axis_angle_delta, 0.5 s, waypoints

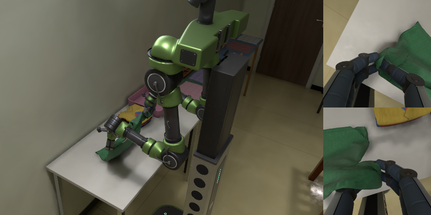R 399 -217 220, 16 -6 -99, -24 -97 2, 0, tips 0 -5 146, 12 5 148, -12 4 147. L 402 170 220, 16 6 -99, 47 -88 2, 0, tips 0 10 145, 12 -5 147, -12 -4 146. Base. Camera -393 1144 1328, 38 -74 -55, -86 -50 8

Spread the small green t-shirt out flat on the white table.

right position: -7.6 0.0 -3.4; rotation: -0.15 0.98 -0.09 13.2; thumb: 0.0 2.5 -1.5; index: 0.0 -2.1 -1.2; middle: 0.0 -1.8 -1.0
left position: -7.7 0.0 -3.5; rotation: 0.15 0.99 -0.08 12.5; thumb: 0.0 -2.2 -1.2; index: 0.0 1.8 -1.0; middle: 0.0 1.7 -1.0
base: 0.0 0.0 0.0
